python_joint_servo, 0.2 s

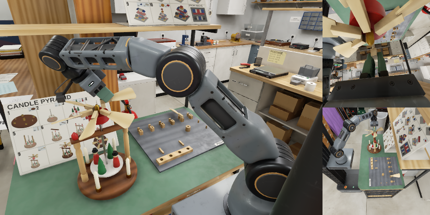R joints -44 41 54 -30 107 126, 485 281 362, 7 -60 -80, 100 8 3, 11. Torso joints 586. Base. Camera -103 389 622, 78 -42 -47, -47 -88 2
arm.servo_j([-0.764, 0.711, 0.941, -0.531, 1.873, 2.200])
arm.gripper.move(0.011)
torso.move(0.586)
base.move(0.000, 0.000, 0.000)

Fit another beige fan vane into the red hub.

arm.servo_j([-0.764, 0.701, 0.961, -0.529, 1.858, 2.209])
arm.gripper.move(0.000)
